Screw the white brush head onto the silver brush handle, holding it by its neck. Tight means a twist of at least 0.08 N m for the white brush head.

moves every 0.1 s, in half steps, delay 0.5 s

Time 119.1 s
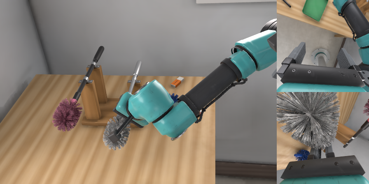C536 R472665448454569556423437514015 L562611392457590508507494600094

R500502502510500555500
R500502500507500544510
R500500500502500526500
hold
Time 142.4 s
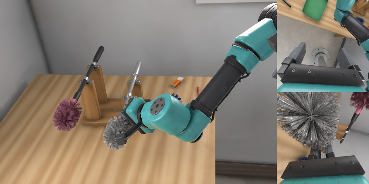C536 R472666448436548560447416510015 L562611392457590508507494600094

R500500502503502520500
hold
R499500502501500504500
hold
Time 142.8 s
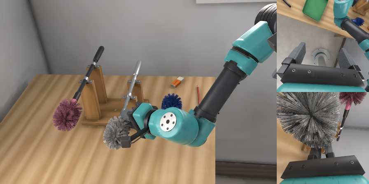C536 R472666448425526561470405505015 L562611392457590508507494600094

hold
hold
R499500502500502502515
hold
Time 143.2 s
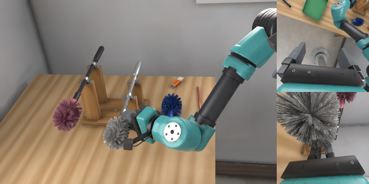C536 R473666448423516562482402503015 L563611392457590508507494600094

R500500500500500500500
hold
R503500497
R509500494
R519496485500500500506
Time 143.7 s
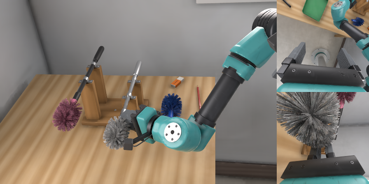C536 R472666448423515562483402503024 L562611392457590508507494600094

R530494478
R538492472500500500508
R545488466
R549478463500500500508
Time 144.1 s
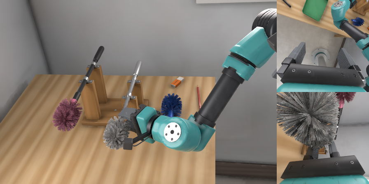C536 R473666448423515562483402503030 L562611392457590508507494600094

R550464461
R546448462500502500508
R537440466
R527444475500500500503
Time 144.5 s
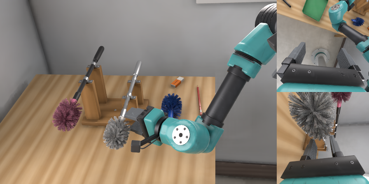C536 R480664442423515562483402503041 L562611392457590508507494600094

R518456483
R509476494
R503488495
hold
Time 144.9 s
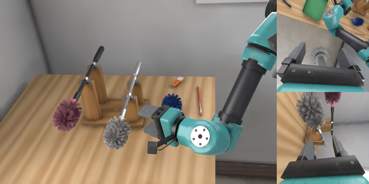C536 R490655434423515562483401503057 L562611392457590508507494600094

hold
hold
hold
hold
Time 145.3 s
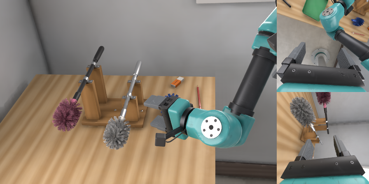C536 R494647431423515562483401503060 L562611392457590508507494600094

R500502500
hold
hold
hold
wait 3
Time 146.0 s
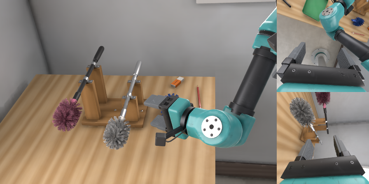C536 R494647431423515562483401503060 L562611392457590508507494600094

hold
hold
hold
hold
